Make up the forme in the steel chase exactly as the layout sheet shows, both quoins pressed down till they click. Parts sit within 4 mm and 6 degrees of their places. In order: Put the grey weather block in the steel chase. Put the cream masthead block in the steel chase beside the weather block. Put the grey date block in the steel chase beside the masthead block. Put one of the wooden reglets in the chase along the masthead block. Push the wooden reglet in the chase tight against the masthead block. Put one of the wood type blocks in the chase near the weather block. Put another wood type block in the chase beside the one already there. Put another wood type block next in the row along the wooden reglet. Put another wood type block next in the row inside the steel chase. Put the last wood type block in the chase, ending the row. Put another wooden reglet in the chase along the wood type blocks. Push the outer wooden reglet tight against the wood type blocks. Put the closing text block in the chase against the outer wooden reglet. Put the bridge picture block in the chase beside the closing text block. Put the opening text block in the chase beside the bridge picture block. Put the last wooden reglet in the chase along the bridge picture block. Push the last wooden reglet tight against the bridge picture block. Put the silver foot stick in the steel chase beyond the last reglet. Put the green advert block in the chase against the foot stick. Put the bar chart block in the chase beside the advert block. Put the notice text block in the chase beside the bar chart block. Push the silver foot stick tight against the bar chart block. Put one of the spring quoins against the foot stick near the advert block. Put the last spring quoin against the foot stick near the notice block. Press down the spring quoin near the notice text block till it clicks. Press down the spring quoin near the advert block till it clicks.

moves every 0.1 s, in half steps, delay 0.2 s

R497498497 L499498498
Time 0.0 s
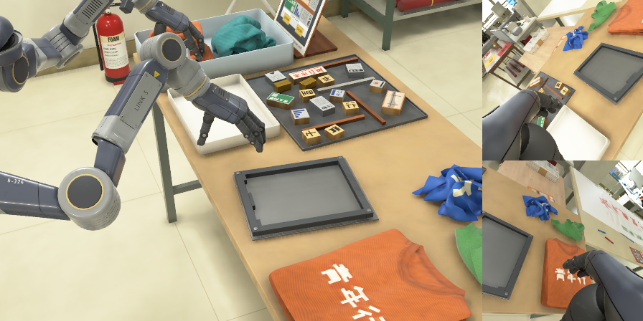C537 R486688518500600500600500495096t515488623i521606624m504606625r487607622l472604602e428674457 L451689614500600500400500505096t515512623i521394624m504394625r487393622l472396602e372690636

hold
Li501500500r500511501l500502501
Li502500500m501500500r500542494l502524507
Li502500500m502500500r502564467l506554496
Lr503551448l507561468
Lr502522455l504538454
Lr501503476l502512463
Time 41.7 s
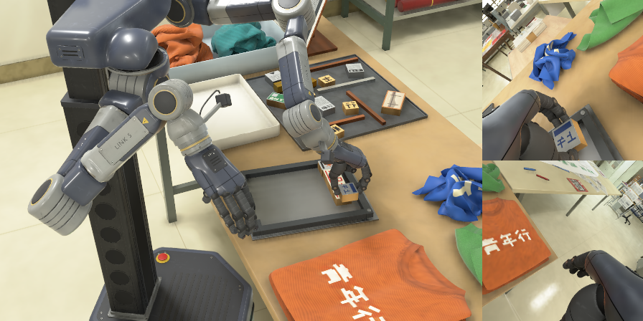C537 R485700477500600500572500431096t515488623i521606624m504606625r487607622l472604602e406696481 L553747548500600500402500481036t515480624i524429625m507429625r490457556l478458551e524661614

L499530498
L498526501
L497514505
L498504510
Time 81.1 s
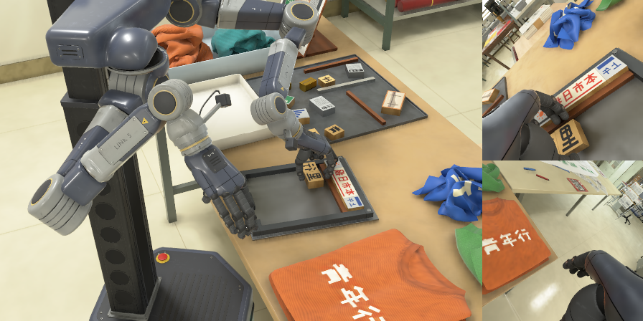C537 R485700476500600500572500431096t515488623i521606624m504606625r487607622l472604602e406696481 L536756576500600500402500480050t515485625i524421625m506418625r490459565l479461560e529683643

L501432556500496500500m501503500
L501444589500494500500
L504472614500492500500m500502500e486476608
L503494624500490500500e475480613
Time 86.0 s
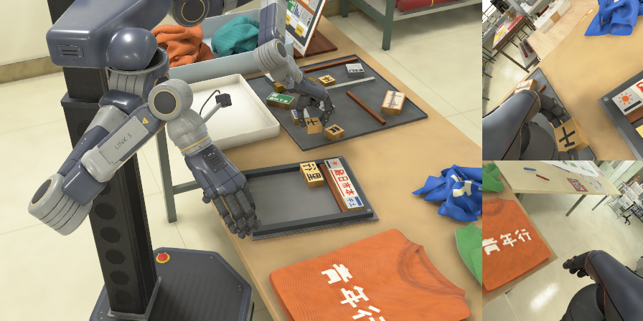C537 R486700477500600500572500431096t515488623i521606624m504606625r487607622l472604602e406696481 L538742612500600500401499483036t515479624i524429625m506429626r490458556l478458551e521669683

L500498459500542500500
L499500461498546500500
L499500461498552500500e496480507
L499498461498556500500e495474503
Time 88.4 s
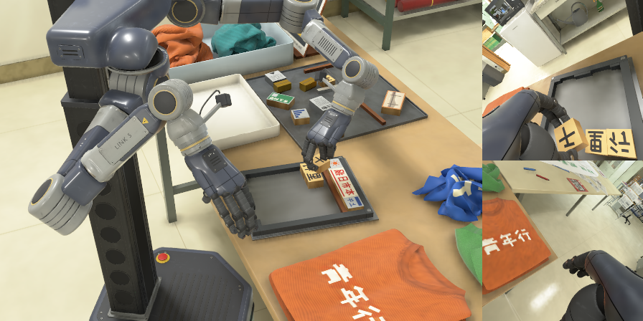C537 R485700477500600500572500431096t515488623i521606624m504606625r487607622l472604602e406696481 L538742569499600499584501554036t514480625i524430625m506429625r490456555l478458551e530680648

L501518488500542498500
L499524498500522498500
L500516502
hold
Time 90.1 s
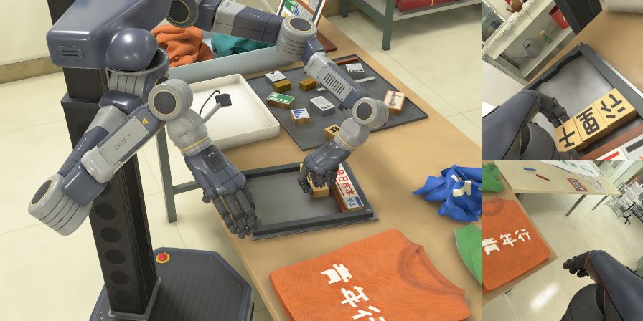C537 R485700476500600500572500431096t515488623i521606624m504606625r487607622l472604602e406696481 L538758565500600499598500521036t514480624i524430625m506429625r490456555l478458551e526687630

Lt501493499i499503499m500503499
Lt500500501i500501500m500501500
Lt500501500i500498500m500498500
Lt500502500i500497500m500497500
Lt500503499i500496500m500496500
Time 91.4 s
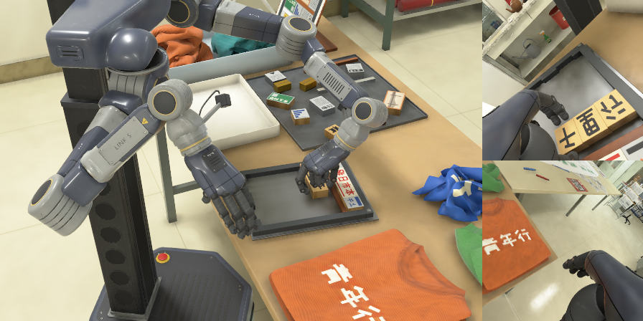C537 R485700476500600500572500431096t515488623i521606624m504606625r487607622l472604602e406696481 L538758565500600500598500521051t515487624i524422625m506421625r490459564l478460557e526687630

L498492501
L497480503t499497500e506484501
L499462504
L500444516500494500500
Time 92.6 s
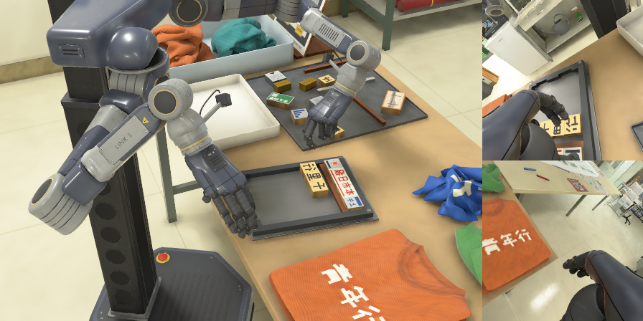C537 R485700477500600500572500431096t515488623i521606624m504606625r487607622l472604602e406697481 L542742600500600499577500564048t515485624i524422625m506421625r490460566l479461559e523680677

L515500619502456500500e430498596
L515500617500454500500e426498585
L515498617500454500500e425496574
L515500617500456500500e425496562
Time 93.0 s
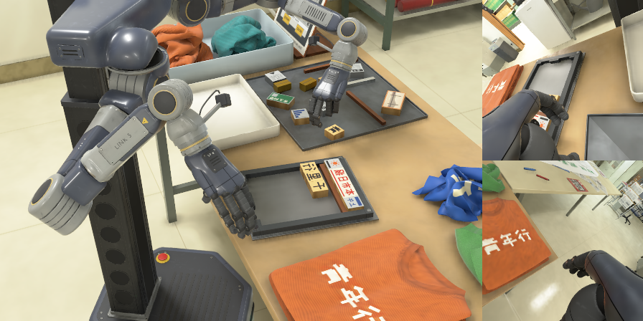C537 R485700477500600500572500431096t515488623i521606624m504606625r487607622l472604602e406696481 L546742626500600500550500587048t515485624i524422625m506421625r490460566l479461559e507679699

L515500617500456500500e426500552
L513500616502454500500e430498543
L513500616502454500500e434498536
L515498617500456500500e442500527
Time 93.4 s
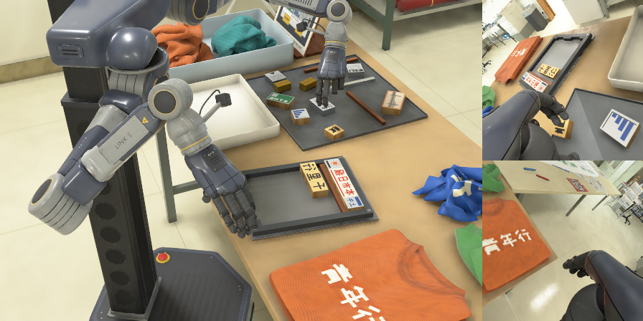C537 R485700477500600500572500431096t515488623i521606624m504606625r487607622l472604602e406696481 L550742652500600500517500599048t515485624i524422625m506421625r490460566l479461559e491679711

L515498617500456500500e445498522
L515500617500454500500e457496516
L515500617502454500500e464498512
L512504612502458500500e473502508
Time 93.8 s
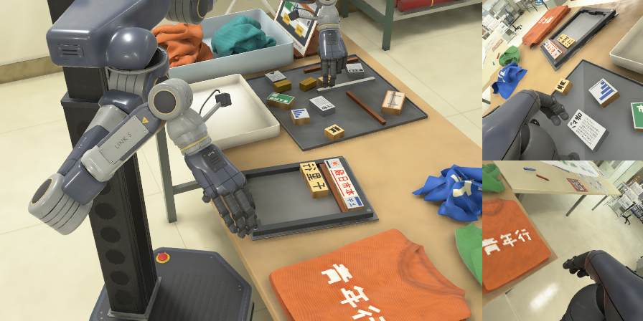C537 R485700477500600500572500431096t515488623i521606624m504606625r487607622l472604602e406696481 L554742679500600499482501598048t515485624i524422625m506421625r490460566l479461559e478679716

L513510602500460498500e478506505
L509518574500470498500e491510502
L502528535502486500500
L501526506
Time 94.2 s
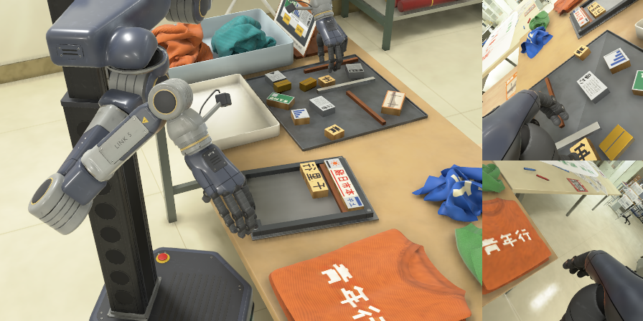C537 R485700477500600500572500431096t515488623i521606624m504606625r487607622l472604602e406696481 L557744701500600499454501589048t515485624i524422625m506421625r490460566l479461559e473680718

hold
hold
hold
hold
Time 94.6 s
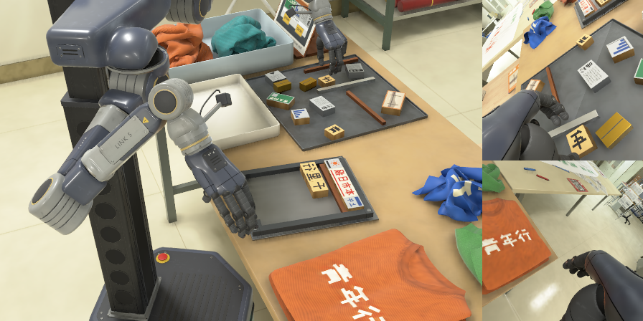C537 R486700477500600500572500431096t515488623i521606624m504606625r487607622l472604602e406696481 L557748701499600500453500588048t515485624i524422625m506421625r490460566l479461559e474682717

hold
hold
hold
L499498498
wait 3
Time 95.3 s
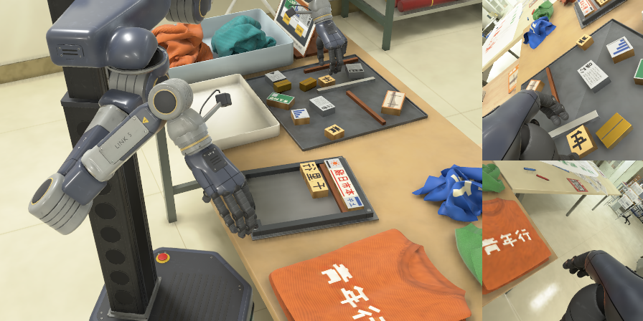C537 R485700477500600500572500431096t515488623i521606624m504606625r487607622l472604602e406696481 L557748701500600500453500588048t515485624i524422625m506421625r490460566l479461559e474682717

L498516500m500501500
L498532500
L498538500
L498538501
L497528505e501510496
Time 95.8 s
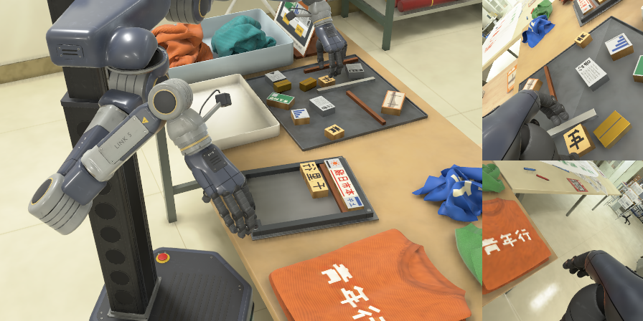C537 R485700477500600500572500431096t515488623i521606624m504606625r487607622l472604602e406696481 L557752701500600500453500588048t515485624i524422625m506422625r490460566l479461559e474685716

L494518507e500506498
L494510509500500498500e498504500
L494506509
L494506507i499501500
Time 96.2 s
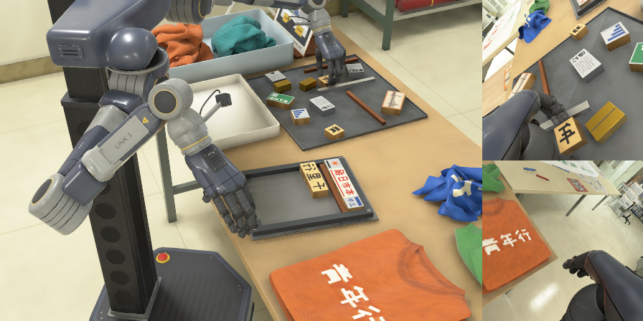C537 R485700477500600500572500431096t515488623i521606624m504606625r487607622l472604602e406696481 L557758702500600500453500588048t515485624i524422625m506422625r490460566l479461559e475687716

hold
hold
hold
hold
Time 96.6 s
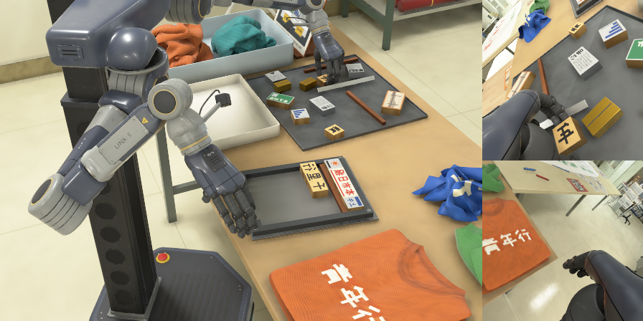C537 R486700477500600500572500431096t515488623i521606624m504606625r487607622l472604602e406696481 L556759704500600500453500588047t515485624i523423625m506422625r490460566l479461559e474688716

Lt500495500i500504500m500505500
hold
Lt500495500i501504500m500505500
Lt500496500i501504500m500505500
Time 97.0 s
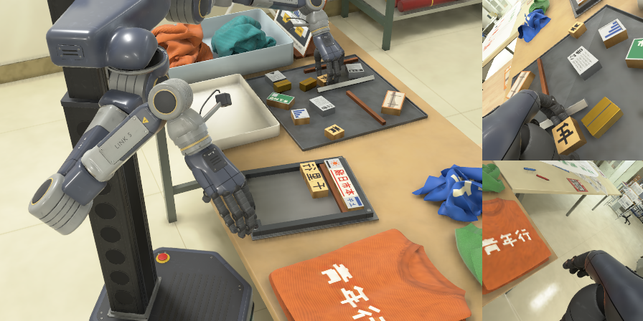C537 R485700477500600500572500431096t515488623i521606624m504606625r487607622l472604602e406696481 L556759703500600500453500588043t515483624i523425625m506425625r490460566l479461559e474688716

Lt500499500i500504500m500505500
Li499500500m500501500
Lt500494499i499501500m500502499r500500499
Lt501489498i500502499m500503498r500500497l500500498
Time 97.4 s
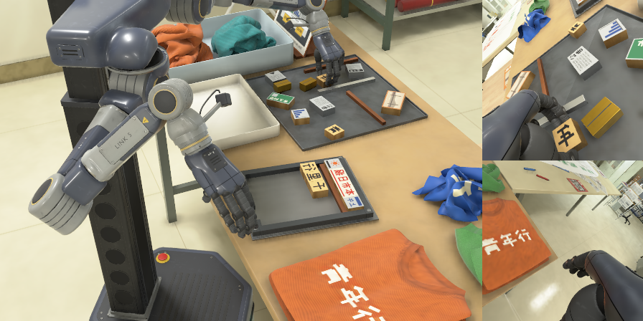C537 R485700477500600500572500431096t515488623i521606624m504606625r487607622l472604602e406696481 L556759703500600500453500588038t515481625i524428625m506429626r490460566l479461559e474688716

Lt501487498i500505499m500505498l501500497
Lt501489498r500500497
Lt501489498i499506499m500507498r500500497l501499497
hold
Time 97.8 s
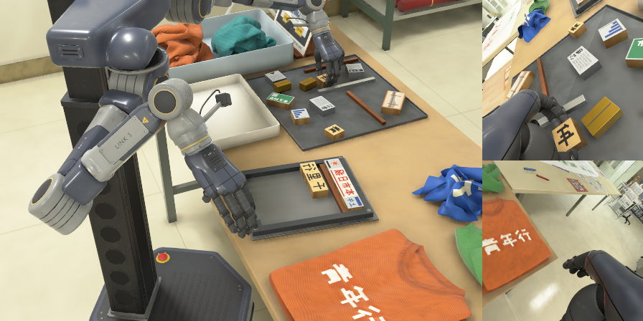C537 R485700477500600500572500431096t515488623i521606624m504606625r487607622l472604602e406696481 L556759703500600500453500588036t515479624i524428625m506428625r491460563l479461557e474688716

Lr500500497l500500498
L498494500t500489498r499500497l500500498
L498480500
L497458497500498500500r500499498l500499498
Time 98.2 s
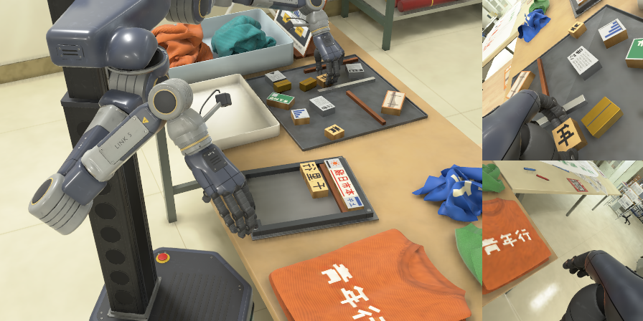C537 R485700477500600500572500431096t515488623i521606624m504606625r487607622l472604602e406696481 L556759703500600500453500588036t515479624i523428625m506429625r491460560l479461554e474687716

L495430485500496500500
L495420462500492500500e476454515
L491442426500482500500r499499499l500499499e470458513
L488470396500474500500e471470509
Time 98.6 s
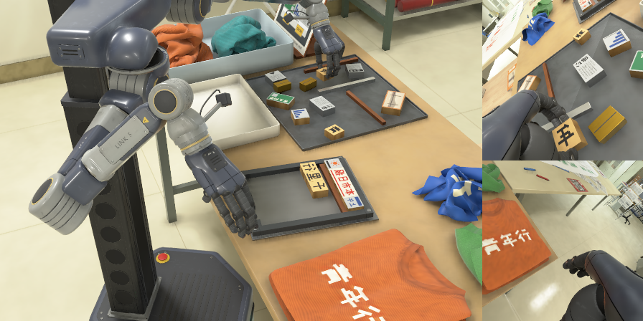C537 R486700477500600500572500431096t515488623i521606624m504606625r487607622l472604602e406696481 L556748701500600500451500587036t515479624i523428625m506429625r491459558l479460552e470681718

L487488384500470500500e478472507
L485496381498470500500r500499499l500499499e499462504
L485498381498470500500
L486498386500472500500
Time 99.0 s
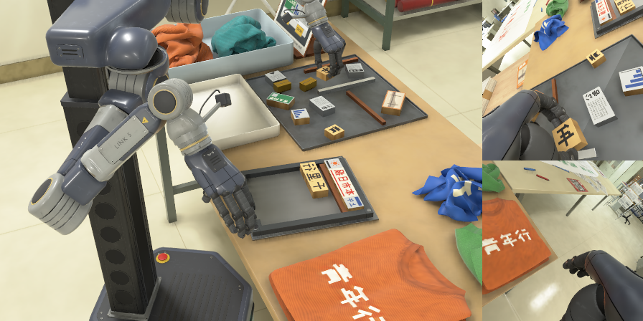C537 R485700477500600500572500431096t515488623i521606624m504606625r487607622l472604602e406696481 L553742678500600501435499576036t515479624i523428625m506429625r490459557l478459552e467673720

L488498396498474500500
L486498406498476500500e560456480
L486498406498478501500e548520487
Re500500502 L486500402498476500500e546574486
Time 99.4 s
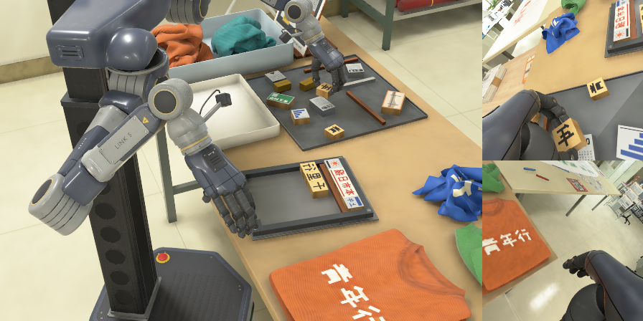C537 R486700477500600500572500431096t515488623i521606624m504606625r487607622l472604602e406696481 L551742654500600501421499561036t515479624i523428625m506429625r490458556l478458551e478660717

L489498399499472498500e562582474
L491496393500470498500
L490498387500470500500
L489498382500470500500e608562409
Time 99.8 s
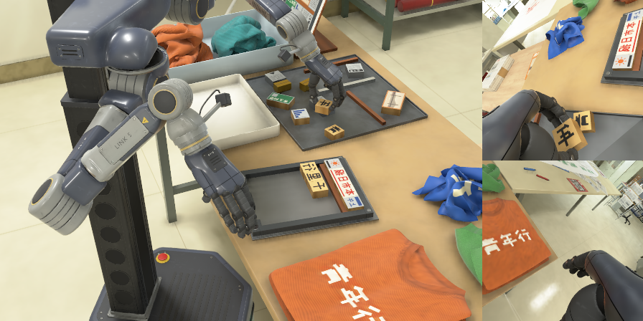C537 R485700477500600500572500431096t515488623i521606624m504606625r487607622l472604602e406697481 L548742632500600500411500545036t515479624i523428625m506429625r490458556l478458551e492676711

L487498382500470500500e608550386
L485498381500470498500e599540370
L485500383500470498500e585530358
L485500383500470500500e567524349
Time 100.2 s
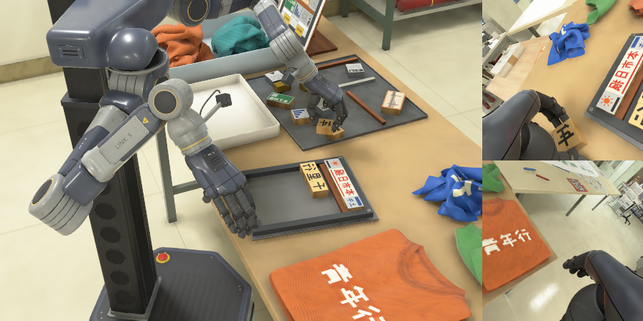C537 R486700477500600500572500431096t515488623i521606624m504606625r487607622l472604602e406696481 L545742605500600500403500524036t515479624i523428625m506429625r490458556l478458551e515688687

L485500383500470500500e552506342
L485498383500470500500e535496344
L485498383500472500500e514500349
L485504391500474500500e496504361
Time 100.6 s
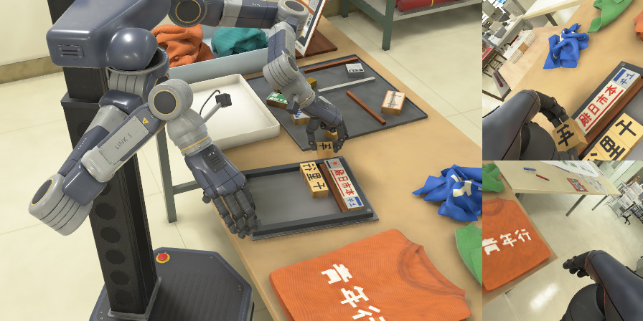C537 R485700477500600500572500431096t515488623i521606624m504606625r487607622l472604602e406697481 L543742579500600500400500500036t515479624i523428625m506429625r490458556l478458551e527691653

L487512410499478498500e486504388
L492522449499488498500
L495524485
L498514501
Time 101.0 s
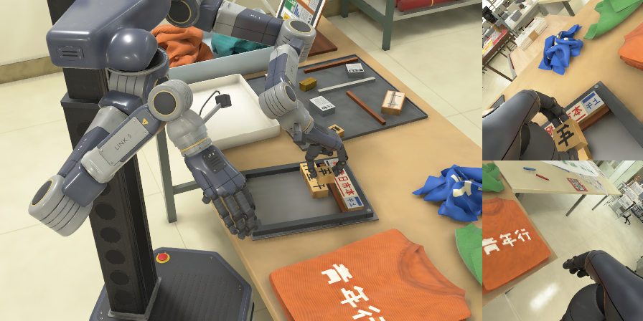C537 R485700476500600500572500431096t515488623i521606624m504606625r487607622l472604602e406696481 L540744557500600500402500481036t515479624i523428625m506429625r490458556l478458551e525692629

hold
hold
hold
hold
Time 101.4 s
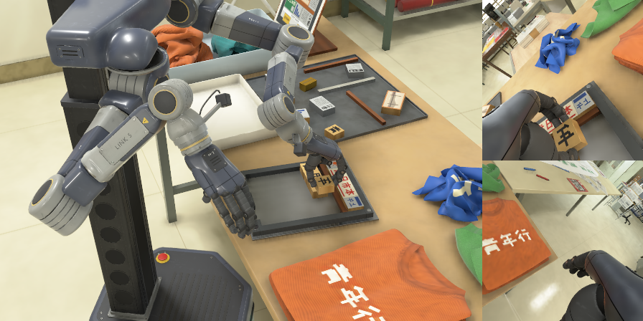C537 R485700477500600500572500431096t515488623i521606624m504606625r487607622l472604602e406696481 L540747556500600500402500481036t515479624i523428625m506429625r490458556l478458551e524693629

hold
L499500504
hold
hold
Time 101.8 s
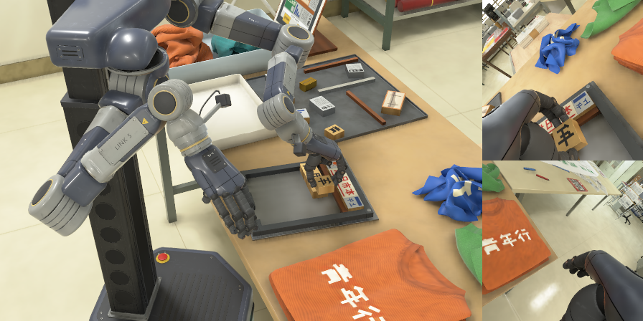C537 R485700476500600500572500431096t515488623i521606624m504606625r487607622l472604602e406696481 L540747556500600500402500481036t515479624i523428625m506429625r490458556l478458551e524693629

L498510500500502500500
L501524496
L501532496500502500500
L500534500
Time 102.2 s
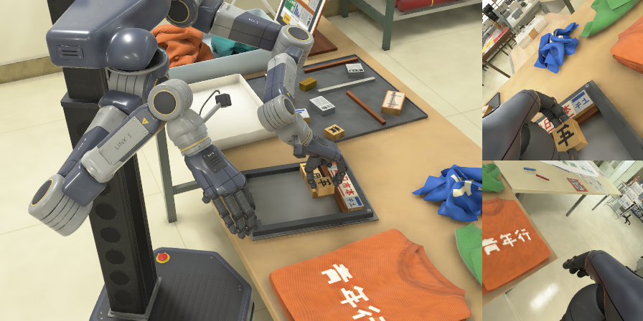C537 R485700477500600500572500431096t515488623i521606624m504606625r487607622l472604602e406696481 L540750555500600500402500482036t515479624i523428625m506429625r490458556l478458551e524694628

L497534503
L497528505e498508501
L499516506
L498506508
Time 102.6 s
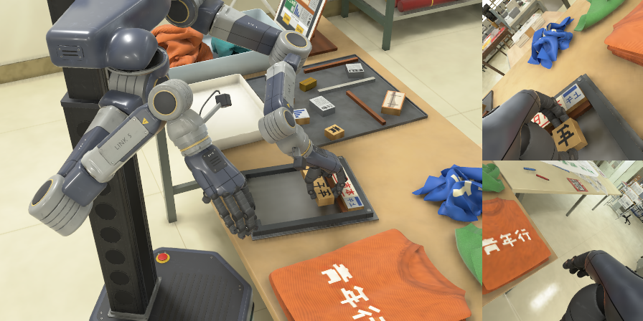C537 R485700477500600500572500431096t515488623i521606624m504606625r487607622l472604602e406697481 L540757555500600500402500483036t515479624i523428625m506429625r490458556l478458551e522697628

hold
hold
hold
Lt500494499i500503499m500503499
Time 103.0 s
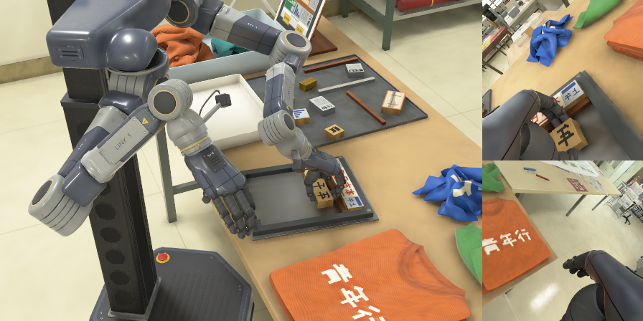C537 R485700476500600500572500431096t515488623i521606624m504606625r487607622l472604602e406696481 L540758556500600500402500483036t515479624i523428625m506429625r490458556l478458551e523698629

Lt500499500i500500501m500500501
Lt500501500i500498500m500498500
Lt500502500i500497500m500497500
Lt500504500i500496500m500496500
Lt500504500i500496500m500493500r500501502l500501501
Li500497500m500492500l501502505
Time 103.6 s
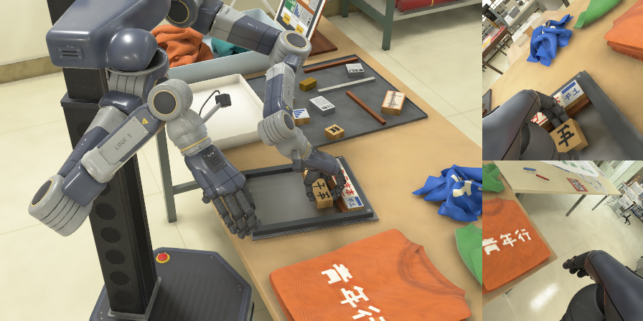C537 R485700476500600500572500431096t515488623i521606624m504606625r487607622l472604602e406697481 L540758556500600500402500483040t515482624i523426625m506428625r490458556l478458551e522698629

Lm500492500r500501506l500501503
Lm500493500r500501504l501501506
Ll500501504
Li500499500m500494501r500500502
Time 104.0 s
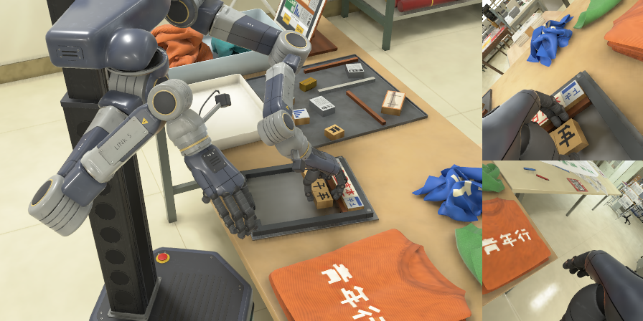C537 R485700477500600500572500431096t515488623i521606624m504606625r487607622l472604602e406696481 L540758556500600500402500483047t515485624i523423625m506423625r490459560l478460554e523697629

Lm500494501r500500502l500500502
L501498504r500500502
L501494504r500500502l501500501
L501480502m500494501r500500502
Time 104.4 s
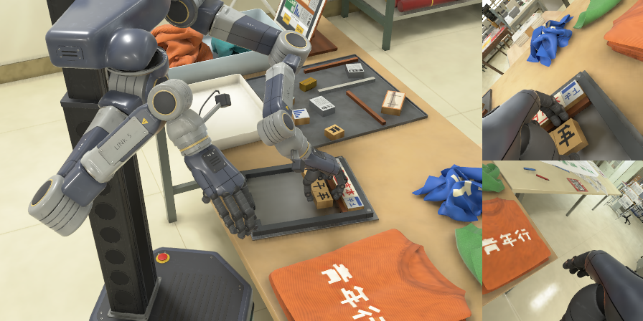C537 R485700476500600500572500431096t515488623i521606624m504606625r487607622l472604602e406696481 L540758556500600500402500483049t515485624i523422625m506422625r490460564l478460559e523697629

L501460502m500496501r500500502
L502442519500498502500m500501500
L507428549500492502500m500504500e519468540
L514440579500486500500m500504500
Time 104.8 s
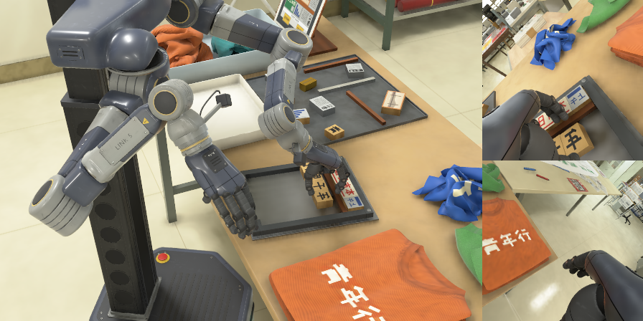C537 R486700476500600500572500431096t515488623i521606624m504606625r487607622l472604602e406696481 L540750558500600500402500482051t515485624i523422625m506417626r490460566l479460559e524695631

L518470605500482500500m500503500
L521492618500480500500e500506601
L523500621500478500500e493504599
L523500621500478500500e484504599
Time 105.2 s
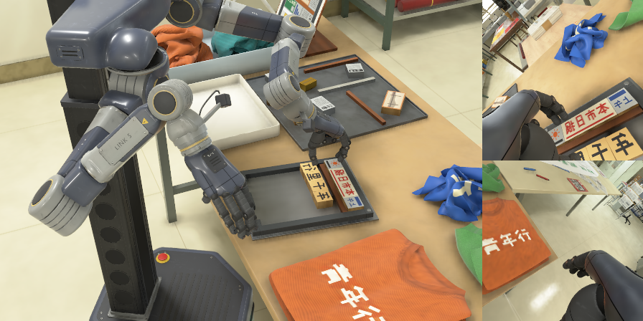C537 R485700477500600500572500431096t515488623i521606624m504606625r487607622l472604602e406697481 L545742579500600500405500469049t515485624i523422625m506421625r490460566l479460559e526693649

L521500620502478500500e478502602
L521500620502478500500e471500596
L523500621500480500500e461498594
L521504616500480500500e456498588
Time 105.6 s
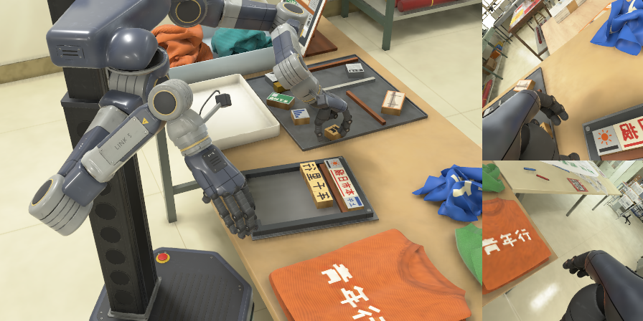C537 R485700477500600500572500431096t515488623i521606624m504606625r487607622l472604602e406697481 L550742606500600500411500454049t515485624i523422625m506421625r490460566l479460559e521693672

L519510609502480500500e455498576
L514518579502486500500e465502551
L505528538e480508522
L502526511500498500500
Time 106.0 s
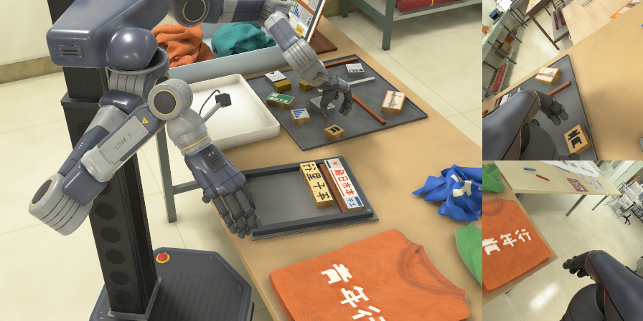C537 R485700477500600500572500431096t515488623i521606624m504606625r487607622l472604602e406697481 L554744628500600500418500442049t515485624i523422625m506421625r490460566l479460559e512693688

hold
hold
hold
L498512500t500502500i500497500m500498500
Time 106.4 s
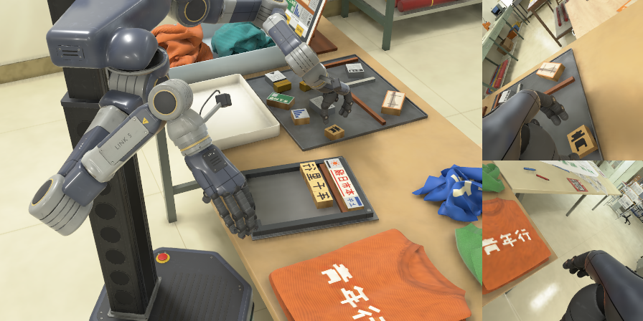C537 R485700477500600500572500431096t515488623i521606624m504606625r487607622l472604602e406697481 L555748629499600500419499441049t515485624i523422625m506421625r490460566l479460559e511695689

L498528500500500498500
L498538500
L500542502
L500536502e497510497
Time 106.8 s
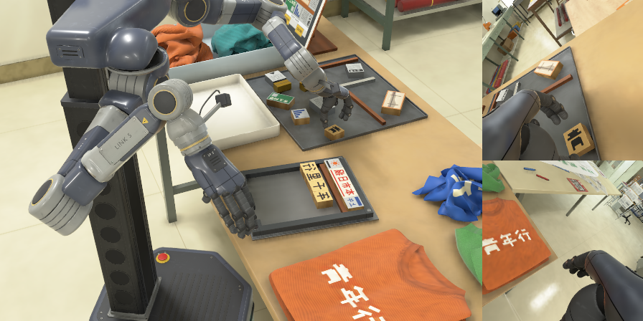C537 R485700477500600500572500431096t515488623i521606624m504606625r487607622l472604602e406697481 L555753629500600500419500441053t515487624i523419625m506419625r490460566l479460559e510697688

L498524501
hold
L498502501
hold
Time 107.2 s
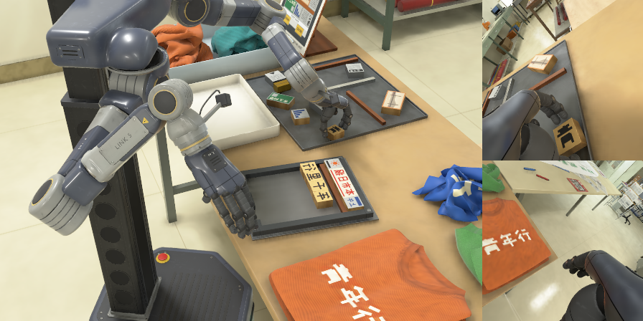C537 R485700477500600500572500431096t515488623i521606624m504606625r487607622l472604602e406697481 L555759629500600500419500441053t515487624i523419625m506419625r490460566l479460559e509699688

hold
Lt500494500i500505500m500505500
hold
Li500505500m500505500
Lt500496500i500505500m500505500
Lt500496500i500505500m500505500
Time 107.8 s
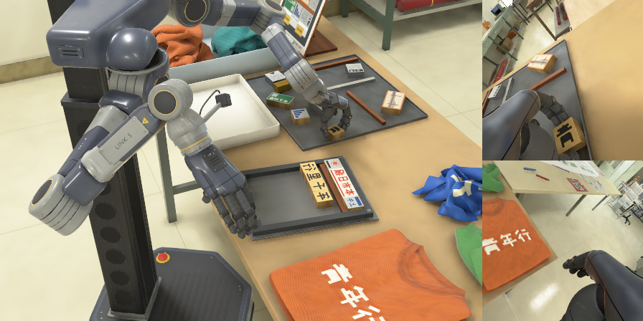C537 R485700477500600500572500431096t515488623i521606624m504606625r487607622l472604602e406697481 L555759629500600500419500441043t515482624i523424625m506424625r490460566l479460559e509699688

Lt500496500i500504500m500505500
Lt500501500i500504500m500501500
Lt500497499i500501500m500502499
Lt501492498i500502499m500504498r500500498l500500498
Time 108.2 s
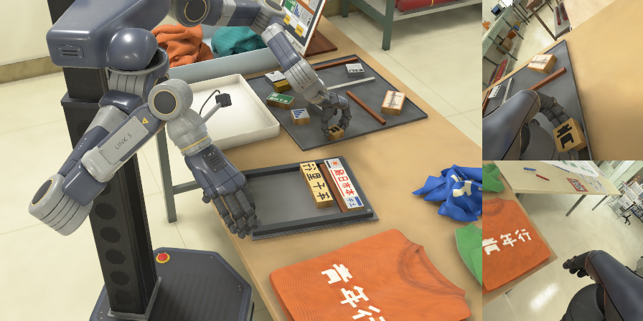C537 R485700477500600500572500431096t515488623i521606624m504606625r487607622l472604602e406697481 L555759629500600500419500441038t515480625i523428625m506428626r490460566l479460559e509699688

Lt501486497i500503499m500506498r500500497
Lt501488498i500504499l501500497
Li499505499r500500497
Lr500500497l501500498
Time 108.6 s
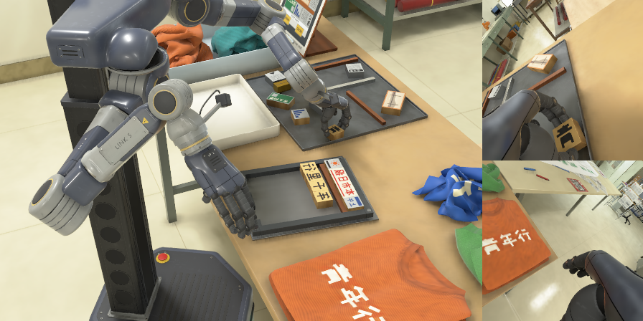C537 R485700477500600500572500431096t515488623i521606624m504606625r487607622l472604602e406697481 L555759629500600500419500441036t515479624i524428625m507428625r490460563l479460557e509699688

Ll500500498
Lr500500497l500500498
L500490500
L500474500r500499497l500499498
L498450493500502500500
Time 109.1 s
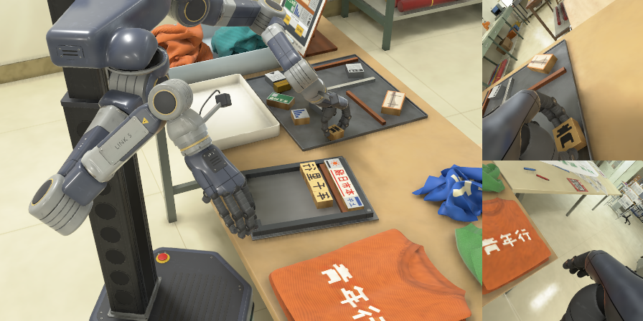C537 R485700477500600500572500431096t515488623i521606624m504606625r487607622l472604602e406697481 L555758629500600500419500441036t515479624i523428625m506428625r490460560l479460554e509699688

L494424480500504500500e523468491
L491426451500508500500r499499498l500499498e539468466
L484454412500514500500e549486434
L481480389500516500500e550498411
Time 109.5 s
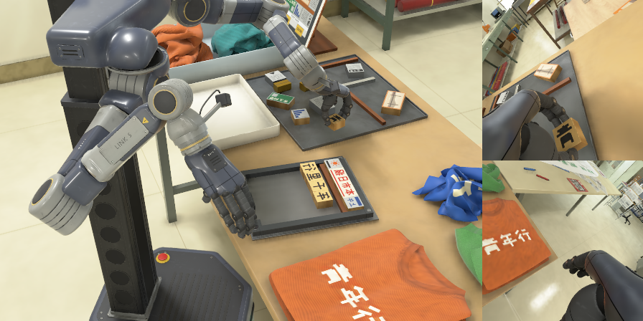C537 R485700477500600500572500431096t515488623i521606624m504606625r487607622l472604602e406697481 L554745624501600500417500444036t515479624i523428625m506428625r490459557l479459552e514694685

L481492382500518500500r500498499e544500402
L479498382500518500500e534502399
L479500382500518500500e527500397
L480500384500518500500e518496397
